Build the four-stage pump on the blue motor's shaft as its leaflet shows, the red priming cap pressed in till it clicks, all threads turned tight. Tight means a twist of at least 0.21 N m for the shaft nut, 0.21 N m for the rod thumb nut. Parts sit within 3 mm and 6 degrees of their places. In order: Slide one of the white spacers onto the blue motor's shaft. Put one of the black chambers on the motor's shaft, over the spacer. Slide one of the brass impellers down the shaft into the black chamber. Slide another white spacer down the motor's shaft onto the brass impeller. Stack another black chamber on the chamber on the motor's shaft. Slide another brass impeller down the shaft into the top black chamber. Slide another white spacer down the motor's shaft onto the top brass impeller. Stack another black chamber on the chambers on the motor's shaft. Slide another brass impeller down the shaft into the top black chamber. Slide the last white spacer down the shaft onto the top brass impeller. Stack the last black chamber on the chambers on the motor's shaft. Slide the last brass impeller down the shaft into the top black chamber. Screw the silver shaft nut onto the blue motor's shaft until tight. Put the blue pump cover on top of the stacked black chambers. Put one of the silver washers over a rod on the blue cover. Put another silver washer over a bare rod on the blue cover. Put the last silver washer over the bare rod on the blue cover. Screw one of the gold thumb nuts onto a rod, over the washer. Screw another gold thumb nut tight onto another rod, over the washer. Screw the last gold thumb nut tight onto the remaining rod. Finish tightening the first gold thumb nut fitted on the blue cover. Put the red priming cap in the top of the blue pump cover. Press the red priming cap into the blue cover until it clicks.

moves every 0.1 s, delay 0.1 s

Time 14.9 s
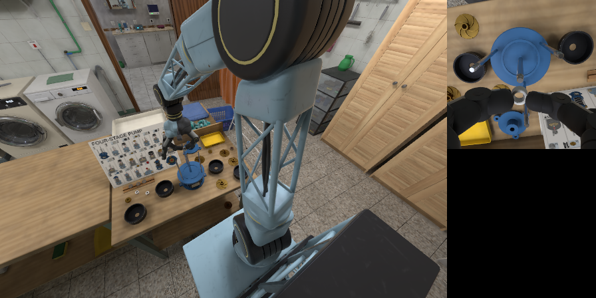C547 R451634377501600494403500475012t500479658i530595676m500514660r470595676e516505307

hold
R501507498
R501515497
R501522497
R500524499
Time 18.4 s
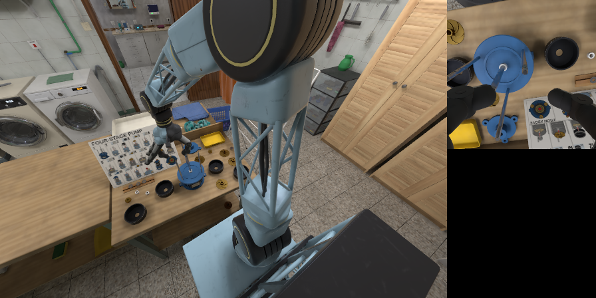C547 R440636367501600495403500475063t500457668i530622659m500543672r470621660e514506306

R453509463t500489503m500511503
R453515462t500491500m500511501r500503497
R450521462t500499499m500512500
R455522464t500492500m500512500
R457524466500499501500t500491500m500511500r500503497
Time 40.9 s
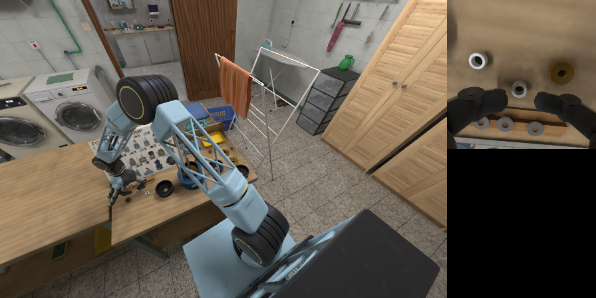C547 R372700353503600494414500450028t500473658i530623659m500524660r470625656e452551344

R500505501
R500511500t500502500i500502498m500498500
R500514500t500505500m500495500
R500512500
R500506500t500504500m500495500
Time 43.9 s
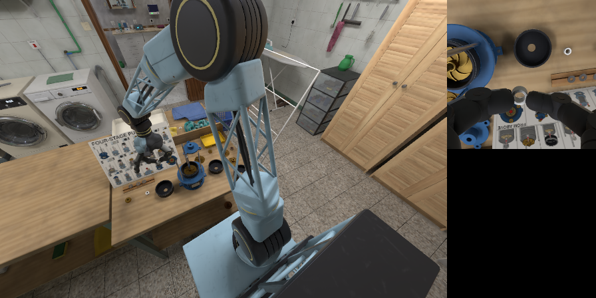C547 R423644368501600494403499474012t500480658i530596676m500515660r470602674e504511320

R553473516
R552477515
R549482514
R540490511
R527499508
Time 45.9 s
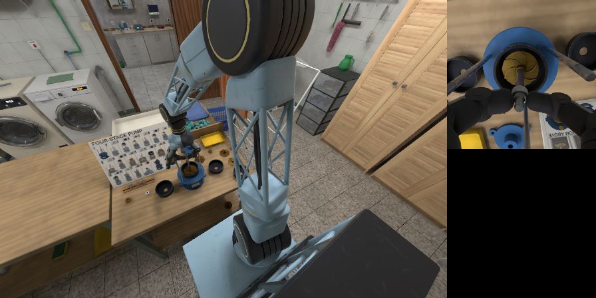C547 R451654377502600494403500474012t500480658i530596676m500515660r470603674e512509318

R500541500
R500536499t500504498i500499500m500494497r500504497
R500526499t500501499m500498499r500502499
R500517500t500499500i500501500m500501500r500501500
R500508500i500501500
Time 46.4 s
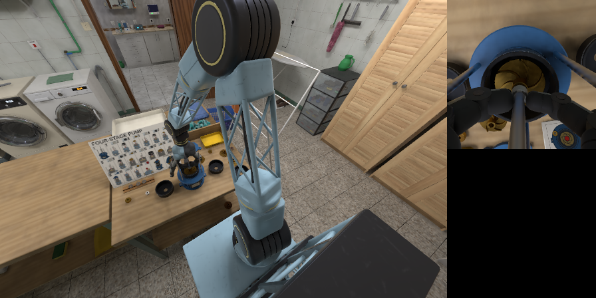C547 R451671376502600494403500474012t500480658i530594676m500515660r470602674e506514330

Rt500499500m500502500
Rt500498500m500502500r500499500
Rt500496500i500505497m500505500r500504498
Rt500495500i500513493m500507500r500510493
Rt500497500i500519489r500515490
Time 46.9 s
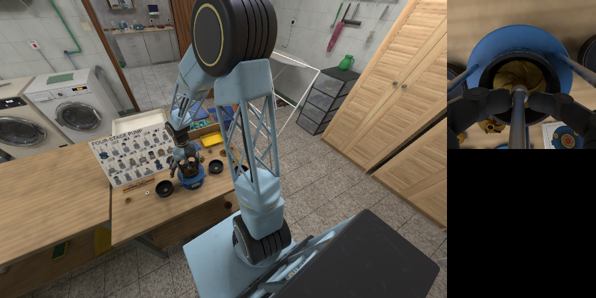C547 R451673377502600494403500474018t500477658i530598675m500518660r470604673e505515331

Ri500519488r500512491
Ri500515489m500501500r500512491
R500495500i500510492r500506495
R500486500i500507495r500509492
R500471500t500501500r500505496
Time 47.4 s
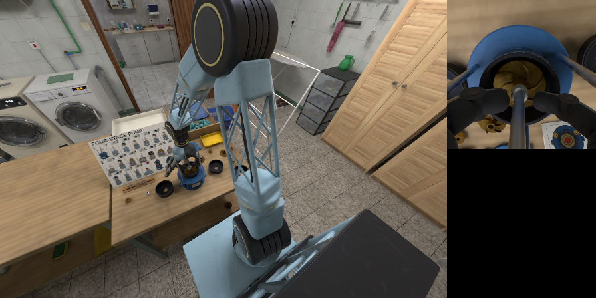C547 R451671376502600494403500474025t500475658i530622660m500523660r470620662e506514331

R500457500r500504496
R500449500
R500447501i500501499
R499452500499501500500t500497500m500503500
R497459499499502500500t500493500m500507500
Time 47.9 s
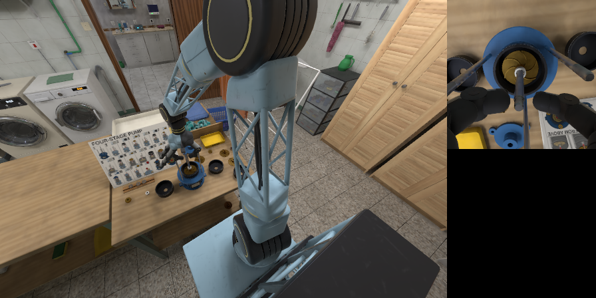C547 R451649377501600495403500474024t500475658i530623658m500523660r470624657e513508317

R488466495499506500500t500490501i500502498m500510500
R475468490500512499500t500488503m500511503
R462473484500516499500t500488508m500512508
R454480480500517500500t500487512m500512512
R451494479500518500500t500489514m500511514
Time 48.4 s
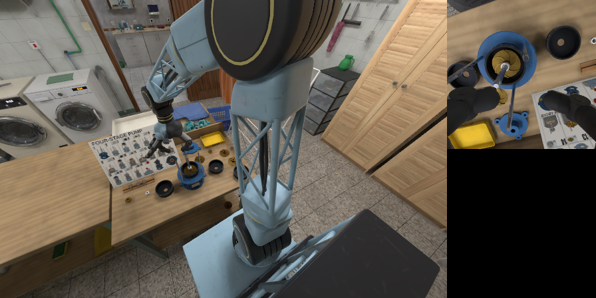C547 R440633372501600495400500491053t500461663i530623659m500538666r470625657e514506308

R451508478499518500500t500489510m500511510
R455524480499518500500t500490506m500510505
R462536483500517501500t500490502m500510502
R472546487501517501500t500489500m500511500
R480552490500518501500t500488499m500512500
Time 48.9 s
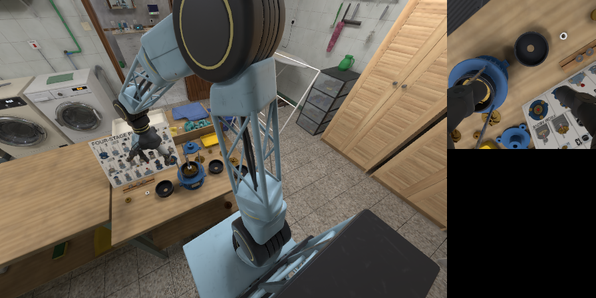C547 R418642362499600494402501522087t500444676i530623659m500555678r470625657e504509315

R486555494500518501500t500487500m500512500
R491556497500518501500t500489500m500510500
R495557497501517501500
R498558499501515501500
R500555500501511501500
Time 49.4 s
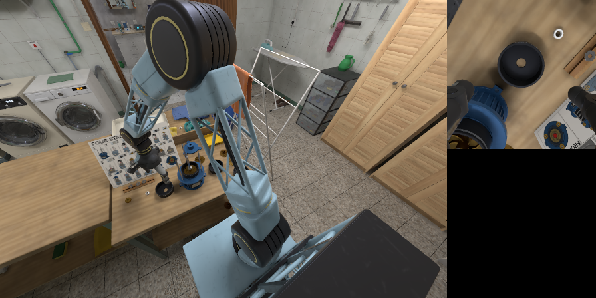C547 R412669359498600494414501551116t500429676i530623659m500569678r470625657e489517326

R501549500
R502539500
R502527500
R501516500
hold
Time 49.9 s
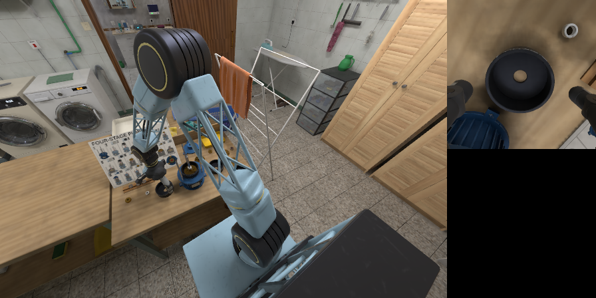C547 R412689359497600495418500557118t500428676i530623659m500569678r470625657e477526334

hold
hold
hold
hold
R501506501
R501512500t500504500i500502498m500498500
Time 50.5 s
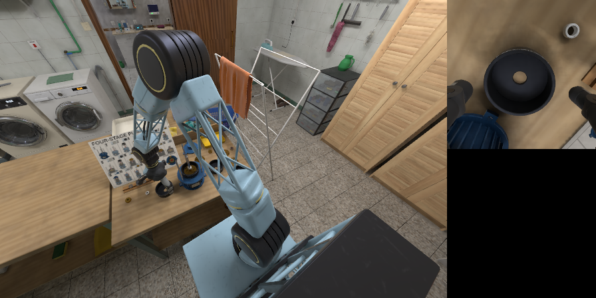C547 R412690359496600495418500557118t500428676i530623659m500569678r470625657e476527335

R500517500t500508500m500495500
R500516500t500511500m500491500
R501515500t500510500m500489500
R501513500m500488500
R500507500t500493500m500489500
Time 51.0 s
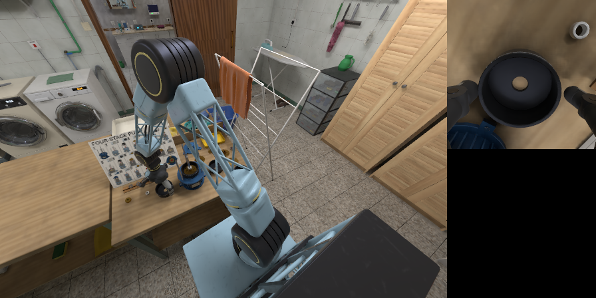C547 R412698359497600495418500557098t500438676i530622659m500560678r470625657e471532338

Rt500494500m500498500
R500500500t500500501i500501499m500494500r500497503
Rt500510500i500497503m500485499r500493506
Rt500514500i500493506m500482499r500493506
Rt500514500i500491507m500483499r500492506
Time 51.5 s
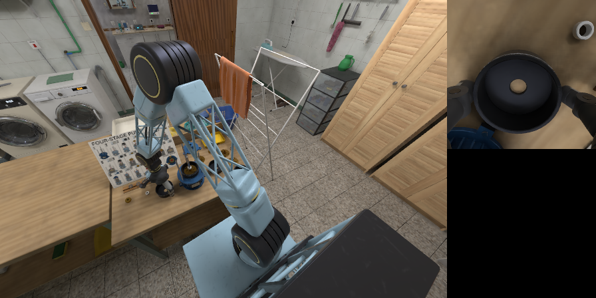C547 R412699359496600495418500557095t500435676i530621661m500554678r470622659e471532338

Ri500491507m500483499r500492506
R500495500500501500500i500493505r500492506
R500485500500503500500t500512500i500495503r500492505
R500471500500507500500r500492505
R501457501500513500500i500497502r500492505
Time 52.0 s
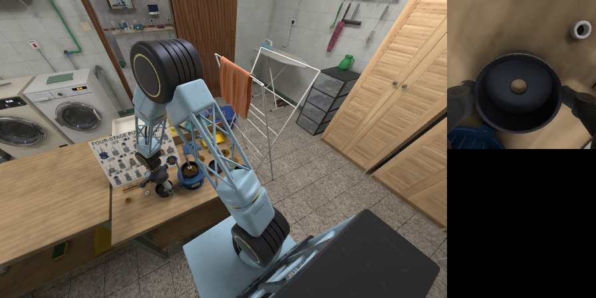C547 R413697359496600495419500558093t500437676i530609669m500554678r470610668e472531337

R502447501500517500500i500494503r500492505
R503443501500518500500r500492504
R503442501500518500500
R504442502500519500500i500495502r500496502
R506442503499519499500i500495502r500496502
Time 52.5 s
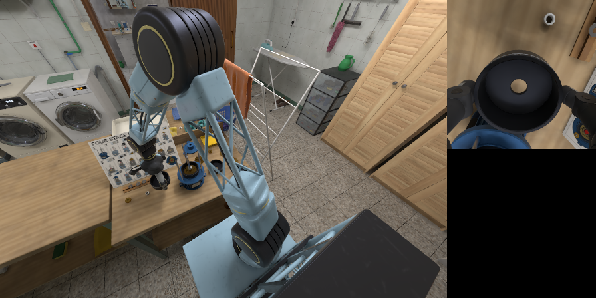C547 R413672359495600497437499578093t500437676i530602673m500554678r470598675e485518323

R509443504499519499500i500495503
R511444505500519499500i500496502
R513444506500519499500
R517445508500518500500
R521448511500518500500
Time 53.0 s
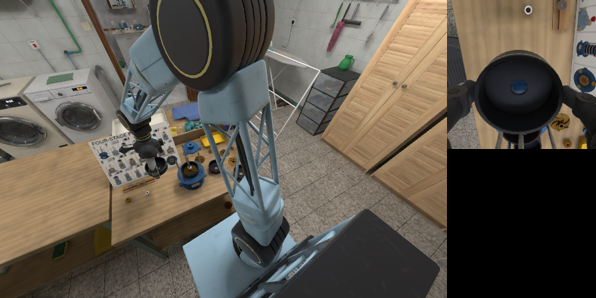C547 R418644361494600499467499594093t500437676i530595676m500554678r470595677e500509308

R529454514499519499500
R536461516499519499500
R543474520500519499500
R548489522500518499500
R546504522500517499500
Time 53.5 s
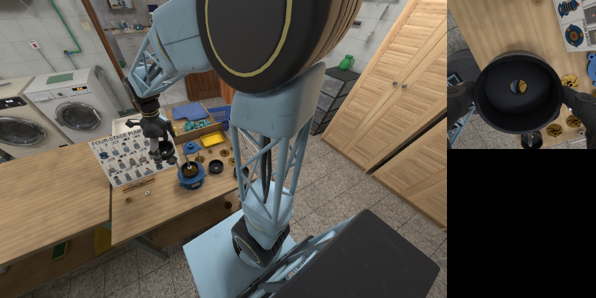C547 R436622370493600501502499600093t500437676i530595676m500554678r470595677e517504296

R541516520500516499500
R531519514500513499500
R520517508500509499500
R510511504500505500500
hold
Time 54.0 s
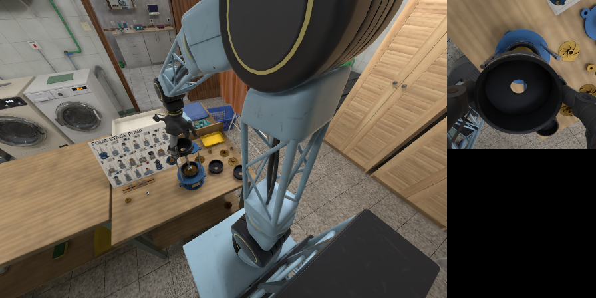C547 R451628377494600501524500597093t500437676i530595676m500554678r470595677e519504296

R501501501
hold
hold
R500507501
R500515501
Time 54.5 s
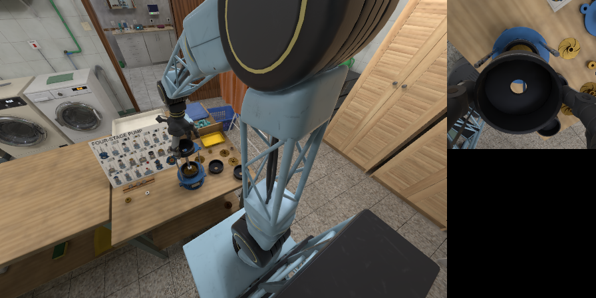C547 R452630377494600501525500597093t500437676i530595676m500554678r470595677e519504297

R499522501
R500523500
R501522499
R500521500
R500523500
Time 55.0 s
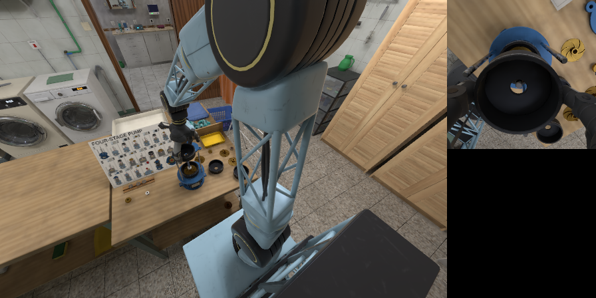C547 R452639378494600501525500597093t500437676i530595676m500554678r470595677e515505301

R500527500
R500534500
R500540500
R500541499
R500536500t500509500m500486499
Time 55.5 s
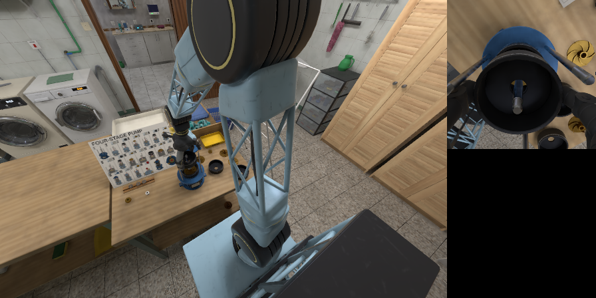C547 R452655378494600501525500597093t500437676i530595676m500554678r470595677e508507310

R501526499t500503500m500495500
R501517500t500499500m500501500
R500508500
Rt500499500m500501500
Rt500499500
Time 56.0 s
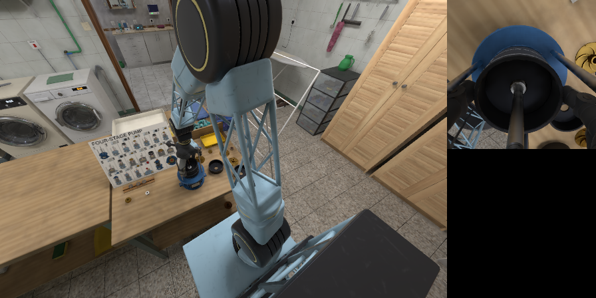C547 R452667378494600501525500597097t500436676i530595676m500556678r470595677e502510317

Rt500497501m500503500
Rt500496501m500503500
R500494500t500497501
R501485500t500495500i500514492m500505500r500515492
R500471500t500495500i500517491m500508500r500520488
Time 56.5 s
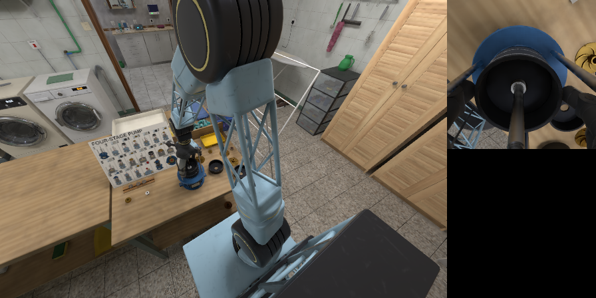C547 R452666378494600501525500597104t500432677i530595676m500559678r470595677e502510316

R500457500t500495499i500520488m500508500r500521487
R500447501i500520486m500495500r500519486
R501443500500501499500t500501499m500489500
R506447504500504499500t500506500
R516456509499507500500t500510500m500491500
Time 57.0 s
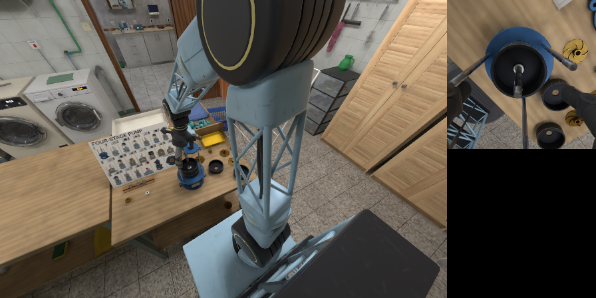C547 R452643378494600502526499596107t500427676i530623659m500557678r470623658e512505304

R529469517499510500500t500512500m500491500
R541483523499512500500t500511500m500489495
R548497527500512499500t500510499m500488489
R550507528500512499500t500509500m500489485
R549515527500512499500t500509500m500490487
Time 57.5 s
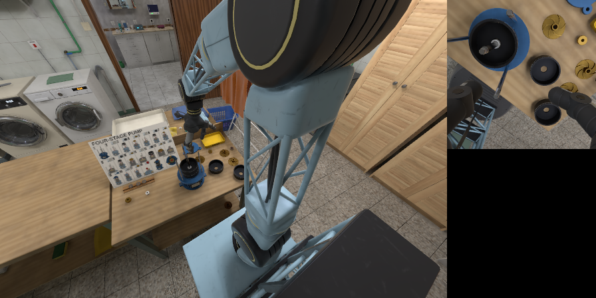C547 R470632388494600503543500590076t500441676i530623658m500541671r470624657e520504298

R548520526500513500500t500509499m500490491
R546525525500510500500t500510494m500490496
R544529524t500511489m500492499
R541533523501502499500t500511485
R539537521t500511487
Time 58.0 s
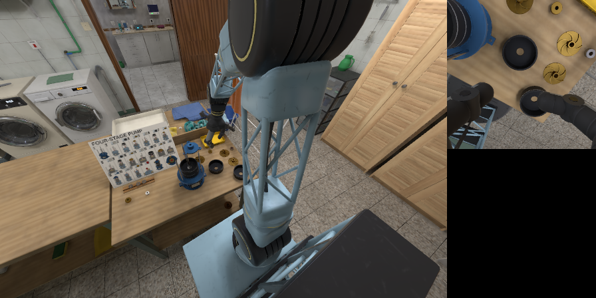C547 R493644401494600503556501583046t500457669i530623658m500527660r470624657e519505307

R537540520t500510491
R534544518t500508496
R530547516t500507499
R526550514t500494504m500499499
R521552512t500503501m500499500
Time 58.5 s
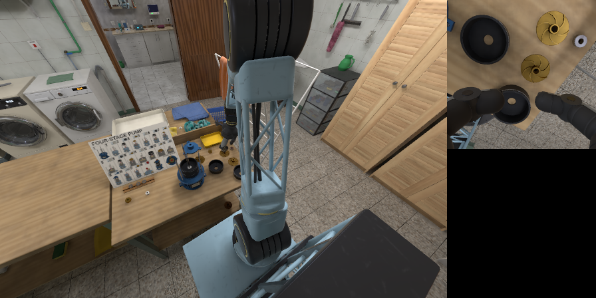C547 R510666410495600503557500582032t500470657i530623658m500525660r470624657e516511327

R517554510m500499500
R512552507m500501500
R507548504m500501500
R503539502
R501528500t500501500
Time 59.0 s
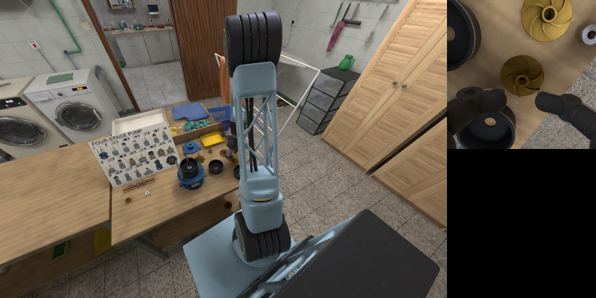C547 R517691414495600503557500582030t500472658i530623658m500525660r470624657e516523350

R500516500
hold
R500501500
hold
hold
R501506499
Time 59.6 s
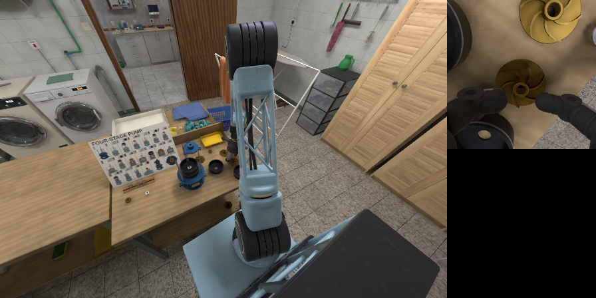C547 R518697414495600504557499582030t500472658i530623658m500525660r470624657e517527356

R501511499t500502500m500498500
R501515499t500505500m500495500
R500512500
R501507500t500504500m500495500
R501502500t500503500m500495500
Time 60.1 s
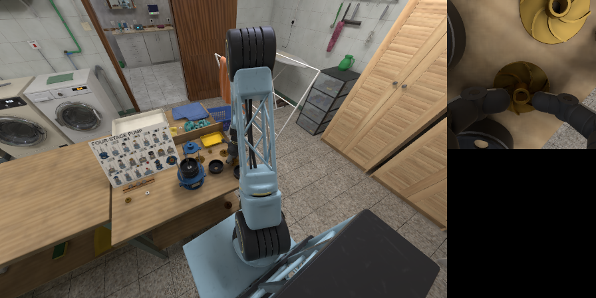C547 R518702414495600504557499582022t500476658i530623658m500521660r470624657e517529360

R500498500t500503500m500495500
Rt500504499m500495500
Rt500504499m500495500
Rt500504500m500499500
Rt500500499m500498499
Rt500503497i500499501m500493496r500496503
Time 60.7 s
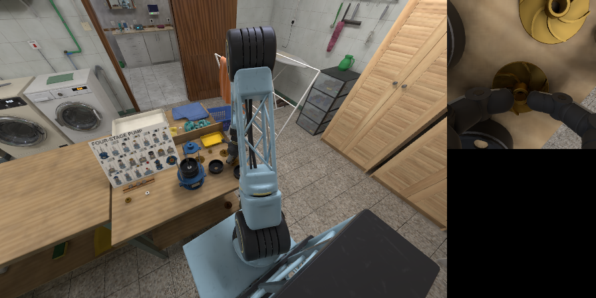C547 R518702414495600504557499582013t500480659i530623658m500516661r470624657e517529360

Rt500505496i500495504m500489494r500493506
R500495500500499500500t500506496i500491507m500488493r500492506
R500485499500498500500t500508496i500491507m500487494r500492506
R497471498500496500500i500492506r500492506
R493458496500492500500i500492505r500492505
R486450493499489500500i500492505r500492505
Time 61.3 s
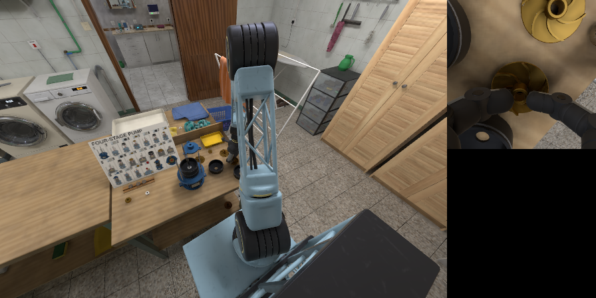C547 R518697414495600504555499584013t500479658i530614666m500515661r470614665e517526355

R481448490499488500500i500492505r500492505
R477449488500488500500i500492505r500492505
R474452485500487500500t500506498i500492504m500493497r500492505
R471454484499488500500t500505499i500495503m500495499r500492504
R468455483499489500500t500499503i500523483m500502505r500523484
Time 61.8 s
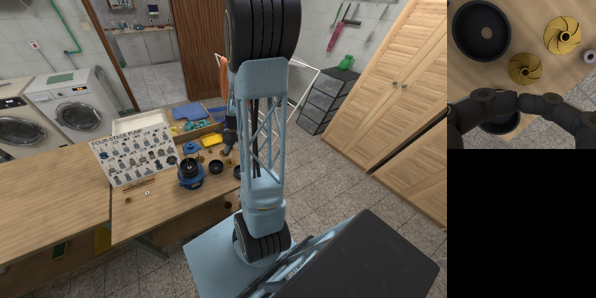C547 R507670408494600503535499594000t500486655i530600674m500505656r470601674e517512329

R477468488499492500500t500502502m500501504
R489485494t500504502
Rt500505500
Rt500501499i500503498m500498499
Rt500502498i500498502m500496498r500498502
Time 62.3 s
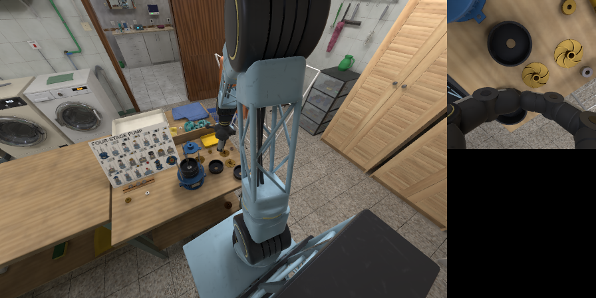C547 R499659404494600502526500596000t500488659i530624657m500508661r470624657e517509321

R500499500i500496504r500496503
R500494502500502500500t500498499i500497503m500502499r500497502
R501490505500505500500t500491501i500501499m500511500r500501499
R502496514500508500500t500487500i500503497m500517500r500504496
R503510523500511500500t500487501m500516501
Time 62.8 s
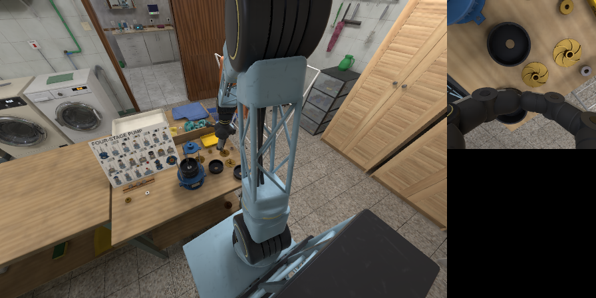C547 R499657405494600502529500596001t500485658i530623659m500509659r470621660e517509320

R503526532500514500500t500492500i500505496
R503537534500517500500
R503543533500518500500i500504496
R503546532501519500500t500499500i500501499
R503547530501519500500
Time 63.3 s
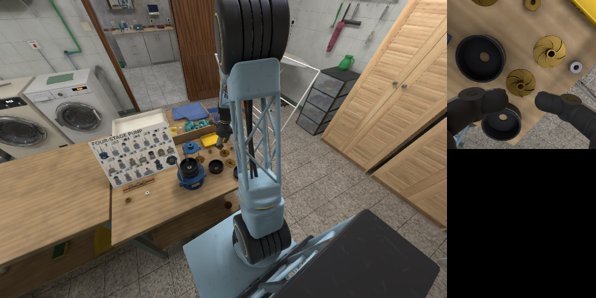C547 R501670419495600502552501585029t500473658i530625657m500525661r470624657e511517338

R503547528501518500500
R503543524502516500500
R502538518502514500500
R501528511501511500500
R500519507501508500500
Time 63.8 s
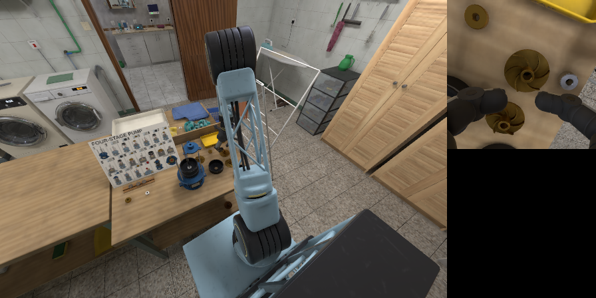C547 R502692432496600504575500567029t500473658i530625657m500525661r470624657e505531359

R500509503
hold
hold
hold
R501505500
